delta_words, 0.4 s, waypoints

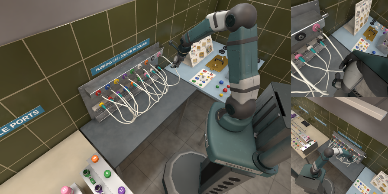R 193 696 870, -46 84 -30, 49 52 70, 7, tips 18 31 107, 18 63 108, 7 44 75. Base. Camera 983, 1 75 66, 100 -1 0

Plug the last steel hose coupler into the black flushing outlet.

R left 13 down 76 near 132 tipaway 2 ccw 21 tipright 2 open 1t500500500i499500500m499500501 B500500500
